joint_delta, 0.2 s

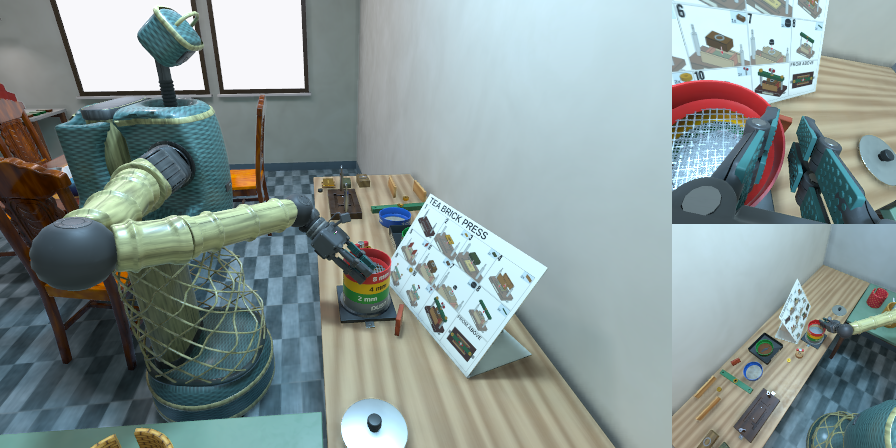R joints 122 78 49 135 32 74 86, 672 -431 156, 75 -32 -57, -32 -94 10, 22. Torso joints 562. Camera 633 -1196 689, -4 89 -46, 100 4 -1

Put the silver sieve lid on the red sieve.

R508497501502503513489500
